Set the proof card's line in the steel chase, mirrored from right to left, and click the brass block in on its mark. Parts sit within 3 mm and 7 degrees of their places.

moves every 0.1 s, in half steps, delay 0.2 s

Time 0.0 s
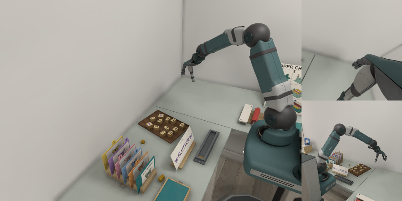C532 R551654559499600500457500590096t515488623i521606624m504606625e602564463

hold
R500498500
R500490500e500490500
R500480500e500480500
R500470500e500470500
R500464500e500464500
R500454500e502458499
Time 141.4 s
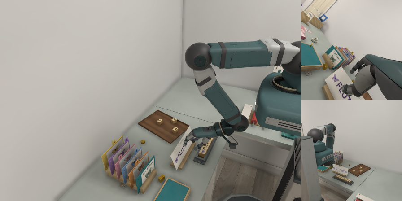C532 R529674423450586511414450493025t515519624i515575625m506543574e538562423

R397502434553450463500
R407536436548452457500
R435568451534464464500
R463586468520478477500
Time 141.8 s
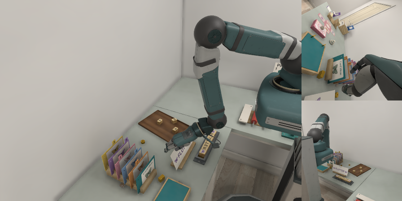C532 R507672411460587530417480447025t515519624i515575625m506543574e544542412

R487584482509490489500
R498566491
R502540496500498500500
R501520499
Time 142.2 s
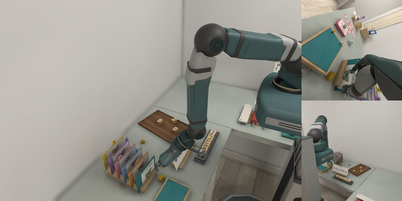C532 R500688405468587537425500434025t515519624i515575625m506543574e541554408

R501508499
hold
hold
R500500500
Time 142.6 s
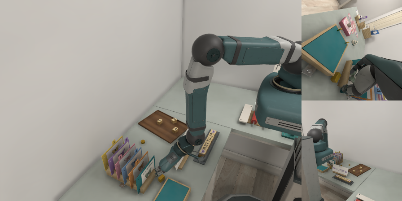C532 R500692405468587537425500434025t515519624i515575625m506543574e540556408

hold
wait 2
R501484501
R501464501
R500440503499502499500
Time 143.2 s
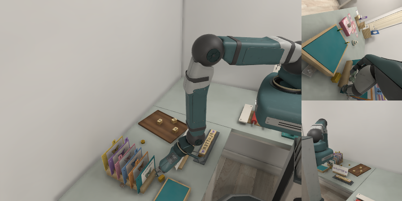C532 R500691405468587537425500434025t515519624i515575625m506543574e540555408

R498420504496506496500
R494398514491514490500
R492388524485524484500
R488404540475544472500
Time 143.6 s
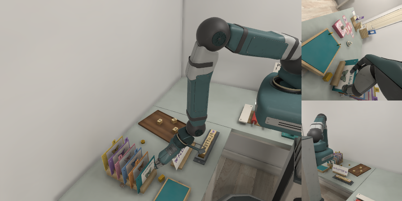C532 R500675406473589535422500438025t515519624i515575625m506543574e545539410

R483430556466562463500
R480464564464574460500
R481496568465578459500
R485522570469580460500
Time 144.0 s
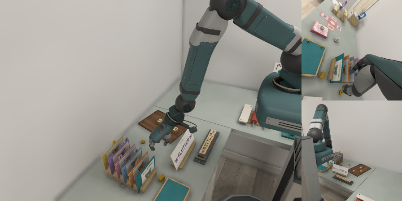C532 R498660415507598518404511473025t515519624i515575625m506543574e554523418

R491542568474580462500
R495566561479570468500
R498582548486556475500
R500578530492534485500
